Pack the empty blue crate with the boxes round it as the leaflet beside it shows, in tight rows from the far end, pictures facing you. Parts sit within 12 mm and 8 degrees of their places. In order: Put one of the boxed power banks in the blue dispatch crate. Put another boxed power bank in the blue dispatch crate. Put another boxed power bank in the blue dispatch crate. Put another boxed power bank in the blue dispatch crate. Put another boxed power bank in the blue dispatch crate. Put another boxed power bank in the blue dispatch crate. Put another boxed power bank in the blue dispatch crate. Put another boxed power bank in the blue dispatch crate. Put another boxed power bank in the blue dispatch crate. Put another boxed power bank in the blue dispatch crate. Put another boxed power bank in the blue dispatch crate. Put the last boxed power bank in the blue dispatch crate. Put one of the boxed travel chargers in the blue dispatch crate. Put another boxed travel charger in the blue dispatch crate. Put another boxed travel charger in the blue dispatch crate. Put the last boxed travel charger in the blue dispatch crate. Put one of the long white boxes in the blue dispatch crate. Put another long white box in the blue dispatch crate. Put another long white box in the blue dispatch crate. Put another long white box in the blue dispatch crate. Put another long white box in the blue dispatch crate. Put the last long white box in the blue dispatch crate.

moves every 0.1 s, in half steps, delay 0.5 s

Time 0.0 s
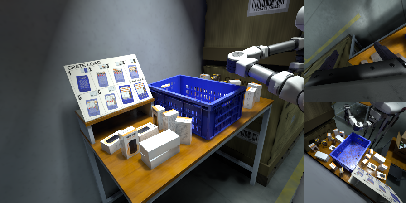C522 R687581465500600500403500474110e599540456

hold
R500494500
R500482500e500482500
R500466500e500464500
R500452500e500452500
R500444500e502450499
R500450500e502454499
R500460500e500460500
R500462500e500460500
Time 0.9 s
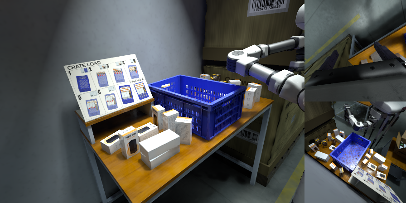C522 R687578465500600500403500474110e599538456

R500464500e500462500
R500476500e498470501
hold
hold
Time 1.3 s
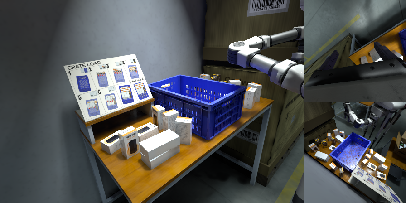C522 R687568465500600500403500474110e599528456

hold
hold
hold
B502498502
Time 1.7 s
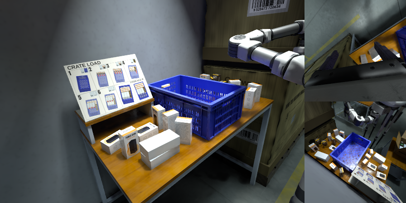C522 R687562465500600500403500474110e599521456

B509494508
B519487517
B529480527
B538474535
B546469542
